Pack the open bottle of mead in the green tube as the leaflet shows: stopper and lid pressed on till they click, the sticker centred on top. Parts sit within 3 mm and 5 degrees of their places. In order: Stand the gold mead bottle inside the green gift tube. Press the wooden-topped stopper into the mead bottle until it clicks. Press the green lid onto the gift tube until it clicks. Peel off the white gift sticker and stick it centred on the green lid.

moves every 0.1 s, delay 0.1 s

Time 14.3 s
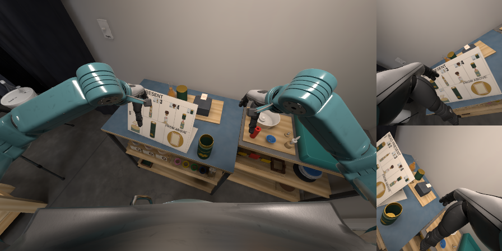C554 R551592327500600500498500600096t515488623i521606624m504606625e607581273 L457593335500600500502500400096t515512623i521394624m504394625e392565285

hold
B501499504
B504495515
B507490529
B510486542
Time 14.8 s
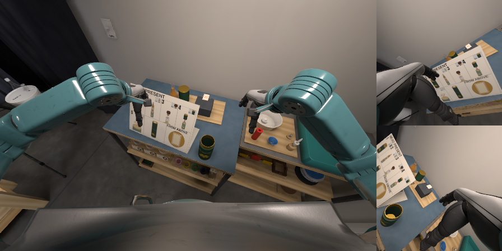C554 R551592327500600500498500600096t515488623i521606624m504606625e607581273 L457593335500600500502500400096t515512623i521394624m504394625e392565285

B513482553
B516480562
B518478568
B518477570
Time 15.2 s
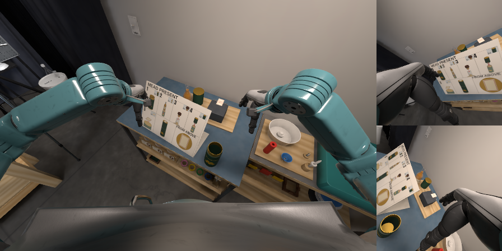C554 R551592327500600500498500600096t515488623i521606624m504606625e607581273 L457593335500600500502500400096t515512623i521394624m504394625e392565285

B517478569
B516479565
B515481559
B513484549
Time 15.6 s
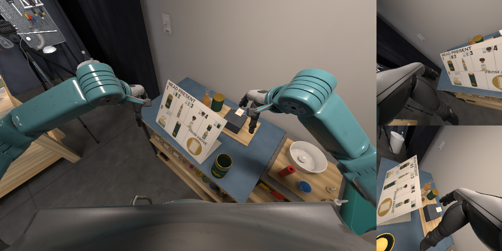C554 R551592327500600500498500600096t515488623i521606624m504606625e607581270 L457593335500600500502500400096t515512623i521394624m504394625e392565286

B509488537
B506492524
B502497511
hold
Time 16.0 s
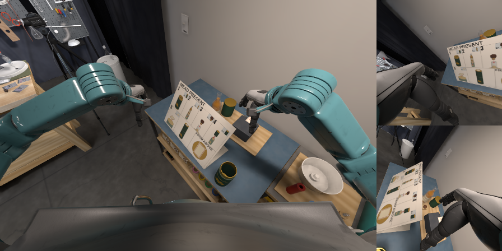C554 R551592327500600500498500600096t515488623i521606624m504606625e607581272 L457593335500600500502500400096t515512623i521394624m504394625e392565285

hold
hold
hold
hold
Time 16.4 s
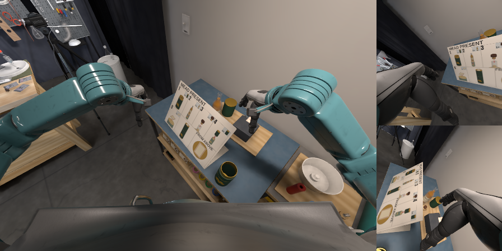C554 R551592327500600500498500600096t515488623i521606624m504606625e607581273 L457593335500600500502500400096t515512623i521394624m504394625e392565285

L500501500
L500502500e501506499
R500499500e499503504 L500505500e502510499
Re499505505 L500506500e502512500
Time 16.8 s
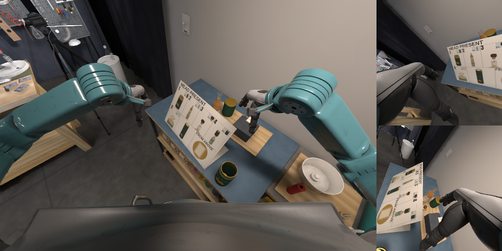C554 R551591327500600500498500600096t515488623i521606624m504606625e607580273 L457593335500600500502500400096t515512623i521394624m504394625e392566285

Re498506506 L500507500e502513500
Re498506507 L500509500e502514500
Re498507508 L500511500e502516500
Re497508510 L500513500e502518500
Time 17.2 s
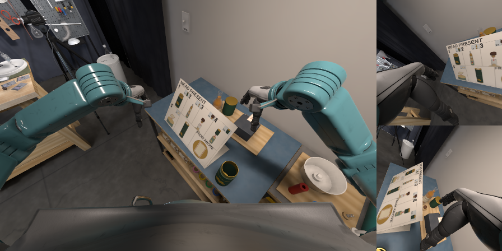C554 R551588326500600500498500600096t515488623i521606624m504606625e606579275 L457593334500600500502500400096t515512623i521394624m504394625e393568284

Re497509511 L500515500e502519501
Re496509513 L500516500e502520501
Re497508514 L500516500e502521501
R500499500e503501514 L500518500e502523501
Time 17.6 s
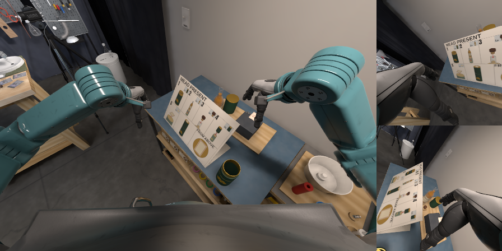C554 R551581325500600500498500600096t515488623i521606624m504606625e605576278 L457593333500600500502500400096t515512623i521394624m504394625e394569283

Re508495514 L500519500e502524501
Re510492514 L500520500e502525501
Re510492513 L500521500e502526502
Re508493512 L500522500e502526502
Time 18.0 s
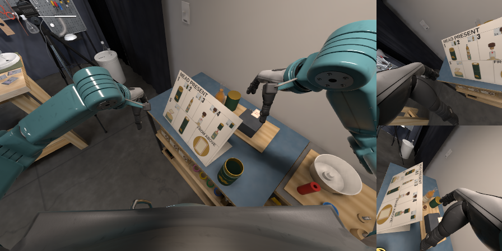C554 R551572324500600500498500600096t515488623i521606624m504606625e608567283 L457593332500600500502500400096t515512623i521394624m504394625e394571282

Re507494511 L500522500e502526502
Re506494510 L500523500e502527502
Re505495509 L500523500e502527502
Re505495508 L500523500e502527502
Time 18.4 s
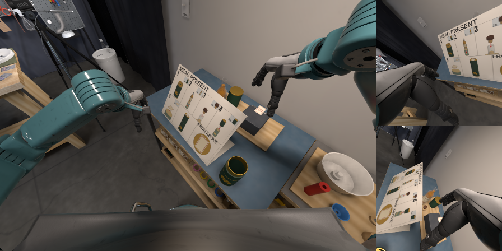C554 R551562321500600500498500600096t515488623i521606624m504606625e611554285 L457593329500600500502500400096t515512623i521394624m504394625e395573280

Re504496507 L500523500e502527502
Re503497507 L500523500e502527502
Re503497506 L500522501e502527502
Re502498506 L500522501e502526503
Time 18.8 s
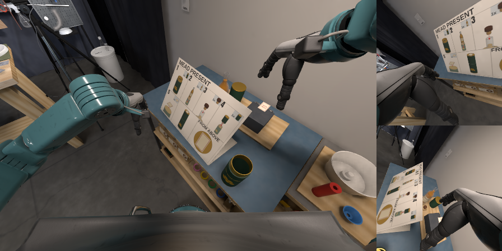C554 R551553319500600500498500600096t515488623i521606624m504606625e613543286 L457594327500600500502500400096t515512623i521394624m504394625e396575278

Re501499506 L500521500e502526503
Re501500505 L500520499e502526503
Re501500504 L500520500e502525504
R500500500e500501505 L500519500e503525505
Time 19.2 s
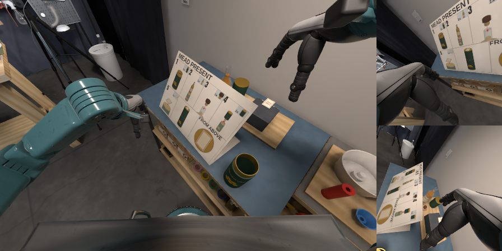C554 R551543316500600500498500600096t515488623i521606624m504606625e613533285 L458594324500600500502500400096t515512623i521394624m504394625e397578276

Re499502505 L500517500e503525506
Re499502504 L500515500e503522505
Re500501502 L500514500e503520503
R500501500e500500501 L500513500e503517502
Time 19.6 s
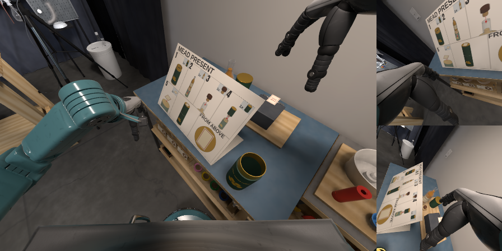C554 R551535312500600500498500600096t515488623i521606624m504606625e613525284 L458592320500600500502500400096t515512623i521394624m504394625e398579275

Re500501501 L500512500e502516501
Re500501501 L500511500e503514501
Re500501501 L500509500e503512501
L500506500e502510501
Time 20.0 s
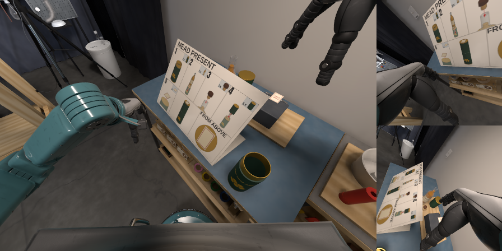C554 R551530310500600500498500600096t515488623i521606624m504606625e613521283 L458592319500600500502500400096t515512623i521394624m504394625e399582274

L500504500e503508500
Le503506500
hold
hold
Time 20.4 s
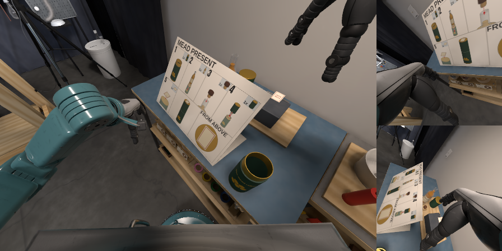C554 R551528310500600500498500600096t515488623i521606624m504606625e613519282 L458592318500600500502500400096t515512623i521394624m504394625e400583273

R499502506500499500500t500501500i500499500m500499500e504497496
R498505514500497500500t500506501i500494501m500493500e506496493 Le499498498
R498508526500493500500t500511501i500489501m500488500e506497491
R497512538500490500500t500515501i500486501m500488500e505500494
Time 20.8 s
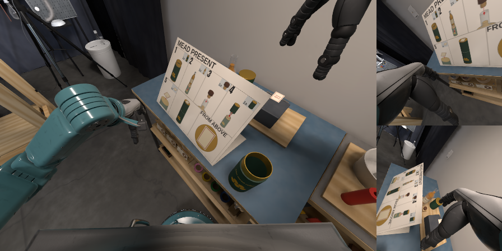C554 R550530313500600500496500600096t515490624i521603625m504604625e614519281 L458592318500600500502500400096t515512623i521394624m504394625e400584273

R495514549500488500500t500513500i500488500m500488500e499505504
R494515556501487501500t500512500i500489500m500488500e492511512 L500500500
R494517560501485501500t500512500i500489500m500488500e488516517
R495519561501485500500t500506500i500495500m500494500e483519521
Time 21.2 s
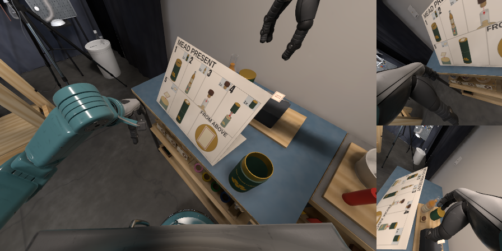C554 R548535335500600499476501597062t515508624i521585626m504586625e613520283 L458592318500600500502500400096t515512623i521394624m504394625e400583273

R495520560501485500500t500504500i500495500m500495500e479516522
R494521559501485500500m500499500e475513522
R495523558501485500500t501514498i500490499m500495499e472510522
R495527556501484500500t500501500i500499500m500499500
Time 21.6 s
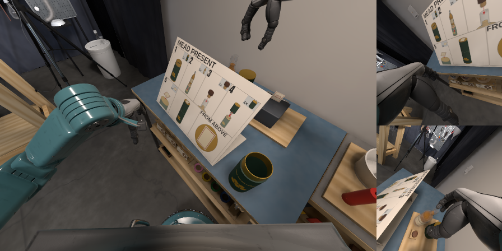C554 R546544361500600499455501589050t515514624i521579626m504580625e604526292 L458592318500600500502500400096t515512623i521394624m504394625e400584273

R495530547501484500500t500511499i500493499m500494499
R495529536502485501500t499495500i500504500m500500501
R496522522502489501500t500496500
R498515512501493500500
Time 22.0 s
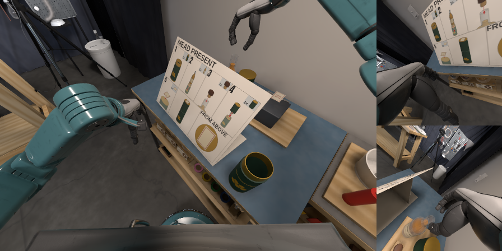C554 R544556379500600499436500577041t515520624i521575625m504577625e590530300 L458592318500600500502500400096t515512623i521394624m504394625e400583273

R499508505m500501500
R499503502
hold
hold
R500500500
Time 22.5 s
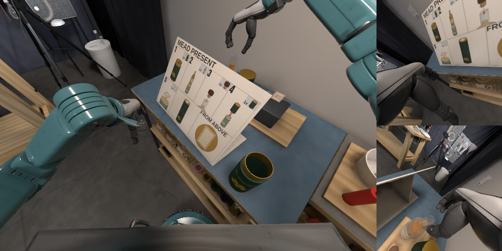C554 R544558381500600500433500574047t515516624i521578625m504578626e586532302 L458592318500600500502500400096t515512623i521394624m504394625e400583273

hold
R500500500500499500500
hold
hold
R501504499t500503500i500497500m500497499
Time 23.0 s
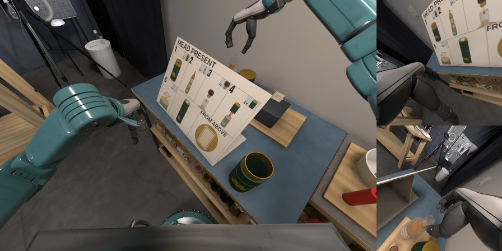C554 R544558381500600500432500574047t515516624i521578625m504578626e586532302 L458592318500600500502500400096t515512623i521394624m504394625e400583273

R501509499t500505500i500495500m500494499
R501515500m500495500
R501519500t500500501i500500501m500501500
R501521499t500509499i500494500m500498500
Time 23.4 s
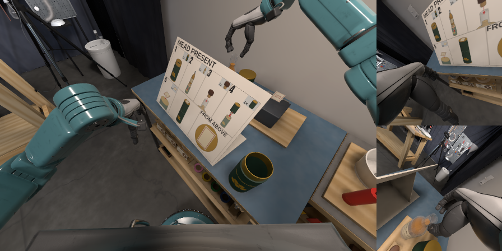C554 R544562381500600500432500574039t515520624i521574625m504574625e587534302 L458592318500600500502500400096t515512623i521394624m504394625e400583273

R501520499t500501500i500498500m500498500
R500516500t500507499i500494499m500496500
R500512500t500498500i500501500m500499500
R500506500
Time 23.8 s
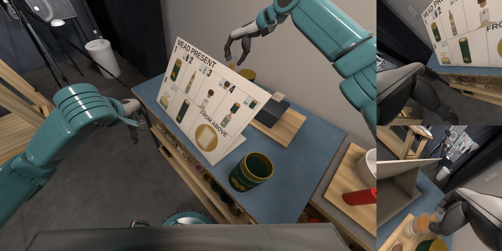C554 R544571381500600500432500574031t515525624i521570625m504571625e589539301 L458592318500600500502500400096t515512623i521394624m504394625e400583273

hold
hold
Rt500501500i500497500m500498500
Rt500504500i500495500m500496500
Ri500495500m500496500
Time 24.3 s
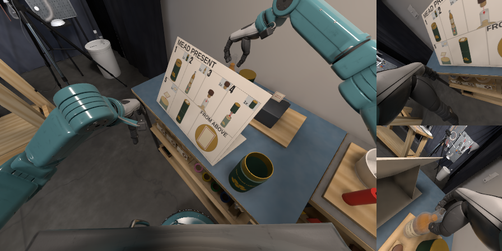C554 R544572381500600500432500574034t515522624i521571625m504571625e589540301 L458592318500600500502500400096t515512623i521394624m504394625e400583273

Ri500495500m500496500
Rt500503500i500495500m500496500
Ri500499500m500496501
Rt500503500m500495500
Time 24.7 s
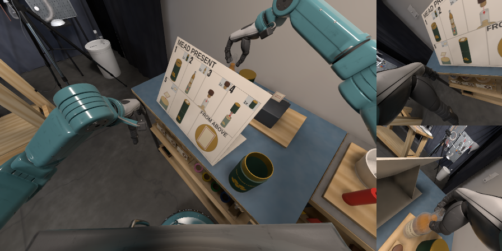C554 R544572381500600500432500574023t515527624i521565626m504566625e589539301 L458592318500600500502500400096t515512623i521394624m504394625e400583273

Rt500503501m500495500
Rt500499500i500498499m500499499
Rt500507498i500493498m500497498
Rt501515495i499488497m500494497
Rt501518495i499488497
R500500500t501514496i499491497
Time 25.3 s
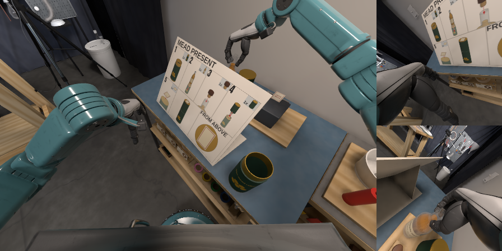C554 R544572381500600500432500574019t516529624i521564625m504563625e589540301 L458592318500600500502500400096t515512623i521394624m504394625e400583273

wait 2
R500499500
R500498500
R500495500
R500491499i500490497
R500485498t501517495i500489497
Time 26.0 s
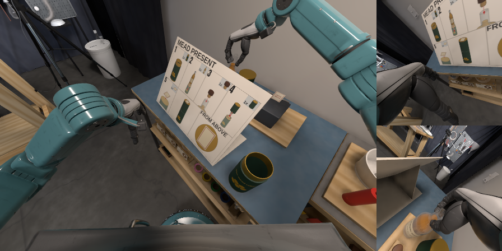C554 R544572381500600500432500574019t515529624i521564625m504563625e589539301 L458592318500600500502500400096t515512623i521394624m504394625e400583273

R501479497501498500500t501519494i500487496m501493498
R502473494500496500500t501520493
R503469490500494500500i499488496m501492497e504483498
R505463484500491500500m500491496
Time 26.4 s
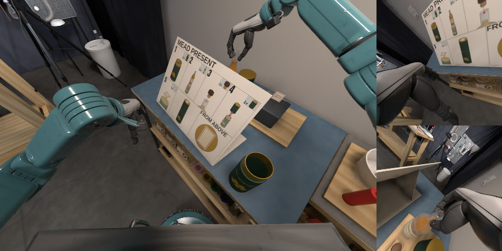C554 R545566380500600500431500572018t515530624i522563625m504564626e589536301 L458592318500600500502500400096t515512623i521394624m504394625e400583273

R508460479500489500500
R511458475500487500500
R513459471500486500500
R516463466499486500500
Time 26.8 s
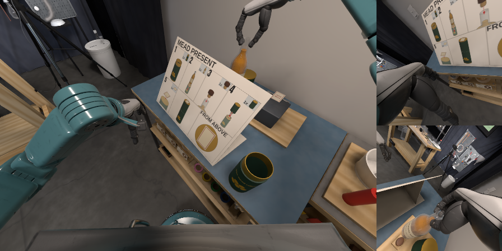C554 R548548371500600500420500560018t515530624i522562625m503564626e593529299 L458592318500600500502500400096t515512623i521394624m504394625e400583273

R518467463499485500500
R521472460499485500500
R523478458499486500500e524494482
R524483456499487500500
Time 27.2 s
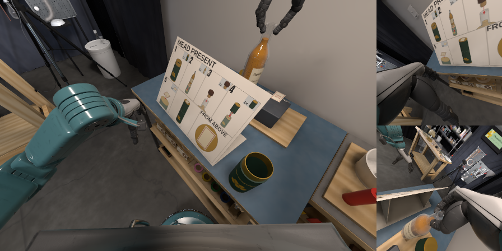C554 R555536358500600501410500543018t515530624i522562625m503564626e601525294 L458592318500600500502500400096t515512623i521394624m504394625e400583273

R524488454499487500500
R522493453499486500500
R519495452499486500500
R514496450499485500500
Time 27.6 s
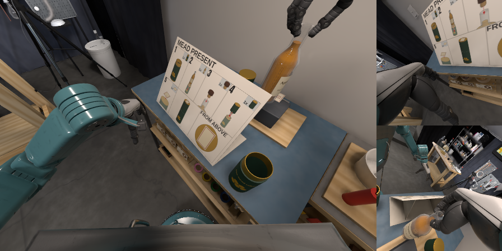C554 R566530336500600501402500522018t515530624i522562625m503564626e612526284 L458592318500600500502500400096t515512623i521394624m504394625e400583273

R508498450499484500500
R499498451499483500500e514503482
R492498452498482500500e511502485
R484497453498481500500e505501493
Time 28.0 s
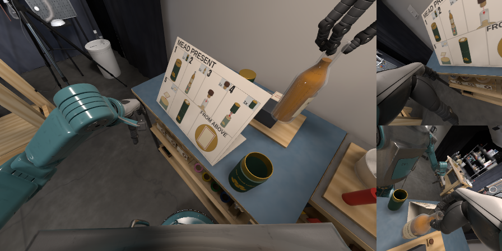C554 R570529315500600501400500499018t515530624i522562625m503564626e621529275 L458592318500600500502500400096t515512623i521394624m504394625e400584273

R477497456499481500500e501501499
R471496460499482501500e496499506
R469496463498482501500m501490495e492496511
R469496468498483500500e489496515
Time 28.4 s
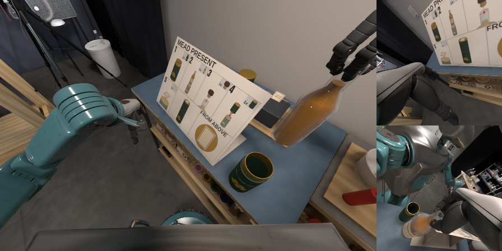C554 R561528296500600501404501471018t515530624i522562625m503564626e622529274 L458592317500600500502500400096t515512623i521394624m504394625e400583273

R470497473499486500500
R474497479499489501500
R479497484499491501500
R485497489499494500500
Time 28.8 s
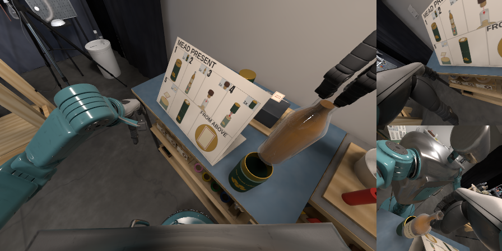C554 R550527285501600501412501453018t515530624i522562625m503564626e616527281 L458592318500600500502500400096t515512623i521394624m504394625e400584273

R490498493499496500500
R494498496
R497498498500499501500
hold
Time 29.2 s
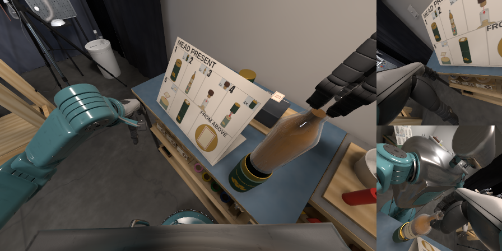C554 R544527281501600500416500445018t515530624i522562625m503564625e613526284 L458592318500600500502500400096t515512623i521394624m504394625e400584273

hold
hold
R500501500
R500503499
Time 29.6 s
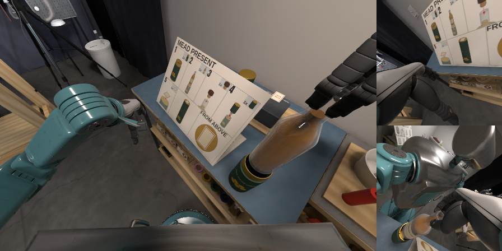C554 R544527280500600500416500445018t515530624i522562625m503564625e613526284 L458592318500600500502500400096t515512623i521394624m504394625e400584273

R501504499
R501505499
R500505499
R500505500
